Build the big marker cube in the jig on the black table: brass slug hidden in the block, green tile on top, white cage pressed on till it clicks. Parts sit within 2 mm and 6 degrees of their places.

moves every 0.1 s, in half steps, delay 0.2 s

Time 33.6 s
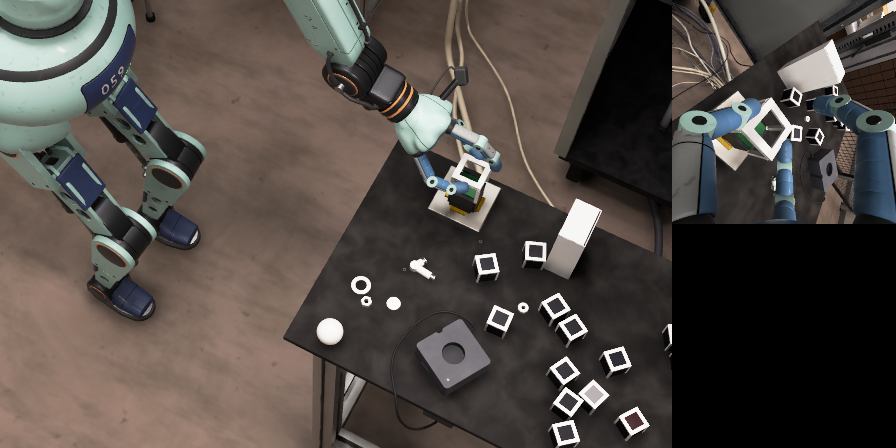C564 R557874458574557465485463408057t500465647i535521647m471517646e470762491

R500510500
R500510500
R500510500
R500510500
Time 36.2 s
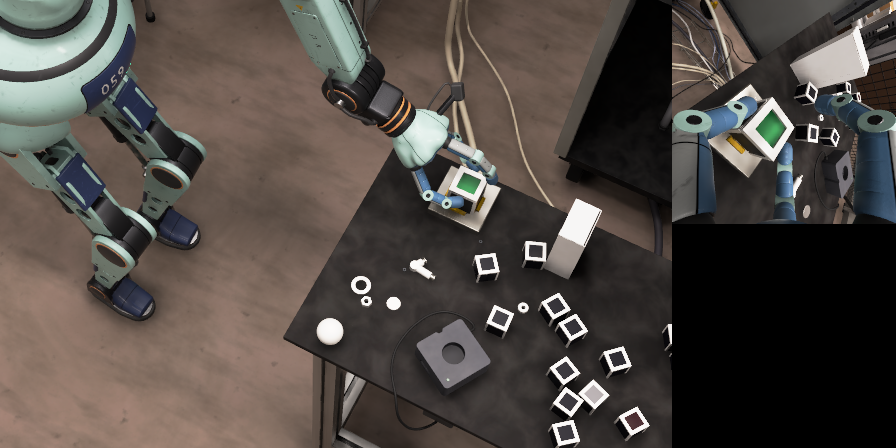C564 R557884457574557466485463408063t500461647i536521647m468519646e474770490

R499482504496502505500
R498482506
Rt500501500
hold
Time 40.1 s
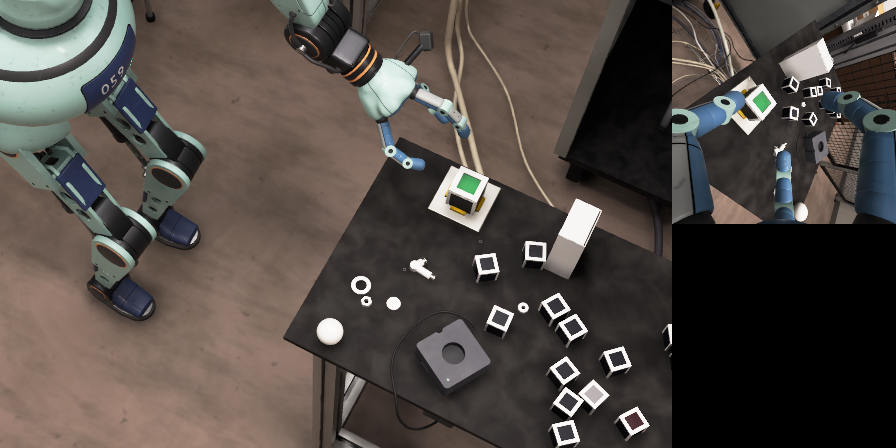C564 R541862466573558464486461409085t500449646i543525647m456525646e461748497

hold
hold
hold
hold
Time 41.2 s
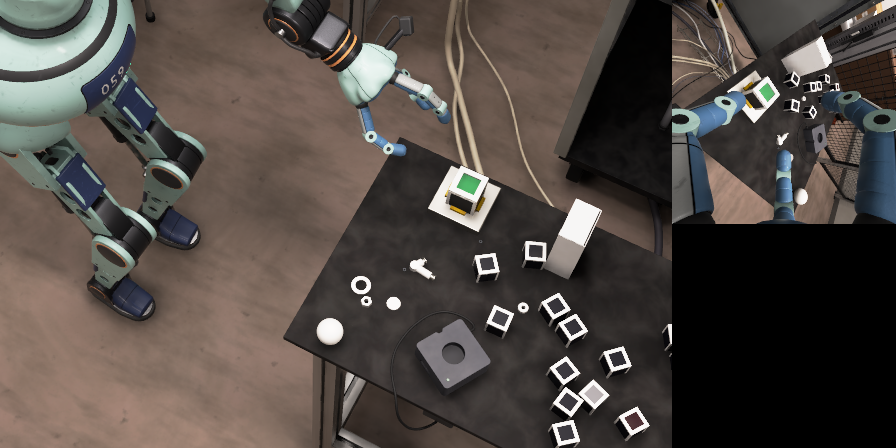C564 R536859469573558464486461409084t500450646i543525647m456525647e456743499

done
